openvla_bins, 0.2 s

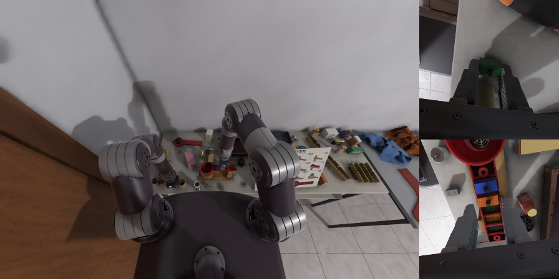R 76 154 868, 0 55 83, 0 -83 55, 36. L -231 292 936, 0 56 83, -7 -83 56, 30. Base. Head 0 56. Camera 1729, 0 -56 -83

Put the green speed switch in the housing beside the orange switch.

139 115 121 128 128 128 99 127 117 112 128 128 128 69 128 128 128 128 128
